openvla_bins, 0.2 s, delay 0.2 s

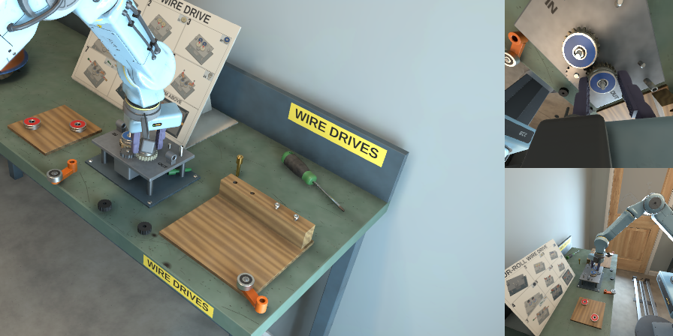R -228 -44 1078, -22 71 67, 87 -17 47, 38. Base. Camera 707, 14 -80 -59

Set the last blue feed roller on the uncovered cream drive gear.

129 124 123 128 127 127 179 128 128 128
